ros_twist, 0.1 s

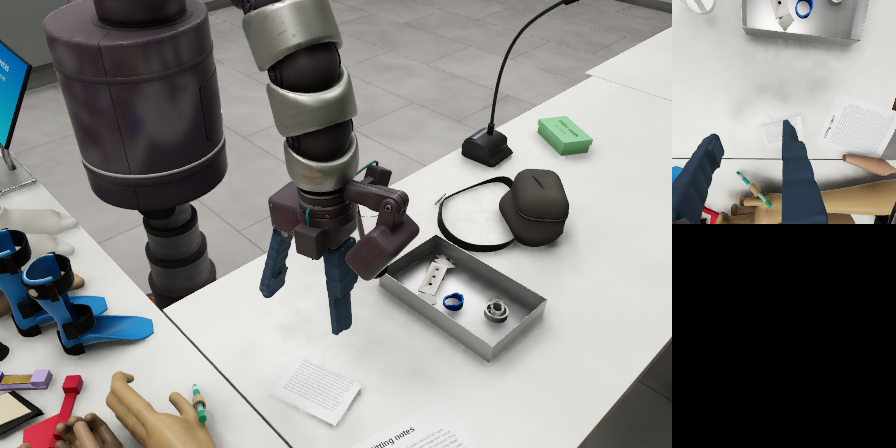R 410 -531 100, 7 -4 -100, 85 -52 8, 100. Camera 435 -1080 673, -4 80 -60, 100 5 0

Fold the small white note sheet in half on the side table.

finished: true
